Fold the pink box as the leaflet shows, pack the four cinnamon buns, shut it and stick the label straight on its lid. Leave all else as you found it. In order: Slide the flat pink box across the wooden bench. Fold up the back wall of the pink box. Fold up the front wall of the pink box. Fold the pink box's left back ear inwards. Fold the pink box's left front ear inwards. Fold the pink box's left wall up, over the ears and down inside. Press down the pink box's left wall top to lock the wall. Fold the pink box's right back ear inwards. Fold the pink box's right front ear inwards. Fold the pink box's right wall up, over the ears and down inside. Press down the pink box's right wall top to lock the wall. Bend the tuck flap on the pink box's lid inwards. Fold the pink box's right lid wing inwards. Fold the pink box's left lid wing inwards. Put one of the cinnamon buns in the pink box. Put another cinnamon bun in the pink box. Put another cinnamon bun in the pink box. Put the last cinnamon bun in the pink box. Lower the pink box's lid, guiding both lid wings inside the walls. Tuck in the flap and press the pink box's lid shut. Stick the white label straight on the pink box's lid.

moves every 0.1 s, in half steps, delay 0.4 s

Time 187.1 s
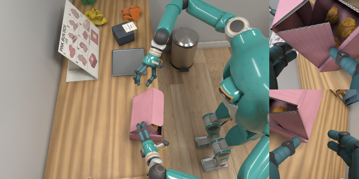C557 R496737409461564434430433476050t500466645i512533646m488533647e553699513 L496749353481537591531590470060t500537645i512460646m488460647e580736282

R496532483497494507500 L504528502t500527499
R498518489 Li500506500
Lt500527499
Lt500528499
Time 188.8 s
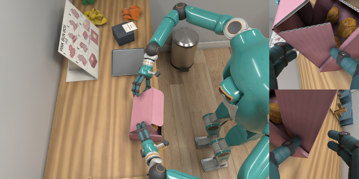C557 R493751402470549419447420471049t500467645i512533646m488533647e553715511 L496749353481537591531590470061t500538645i512461646m488460647e580736282

Rt500491502
Rt500490502 Li500502500
R497512499502498506500t500489502 L504530502499504498500
R500512500501494513500t500488502 L506530501499504503500
R503512498501492521500t500487502 L507530503499506506500
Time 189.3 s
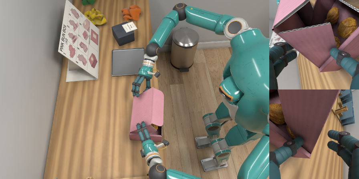C557 R493752402470550419445421472044t500471644i512533646m488533647e552716510 L496749353481537591531590470061t500538645i512460647m488460647e580736282

R504514500500490526500t500486502 L507530503500506507500
R506514498500488529500t500486502 L508530502501508509500t500531498
R506514498501488528500t500485502 L508530502499508510500t500530497
R503514498501488528500t500484502 L508530502499508510500t500530497
